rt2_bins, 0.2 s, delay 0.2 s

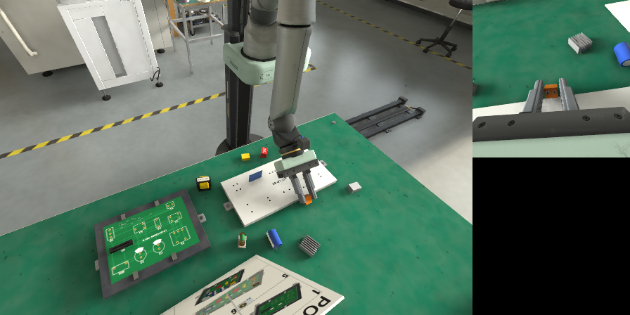R 625 -188 21, 82 -5 -57, -7 -100 0, 25. Camera 825 -525 578, -57 31 -76, 46 89 2

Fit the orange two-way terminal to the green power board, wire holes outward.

0 128 128 131 128 128 128 254
